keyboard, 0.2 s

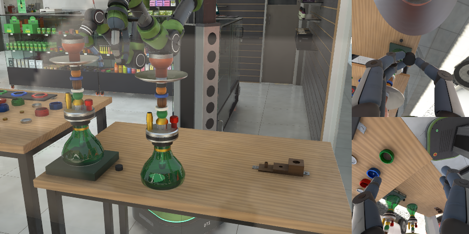R -421 295 1702, 10 98 -14, 83 0 56, 126, tips 0 -72 145, 12 71 146, -12 71 147. L -169 168 1090, 0 100 0, -11 0 -99, 18, tips 0 17 145, 12 -19 146, -12 -17 147. Base. Camera 1277, 0 31 95, 100 0 0

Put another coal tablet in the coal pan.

L> d30 r25 s4 q5 x14
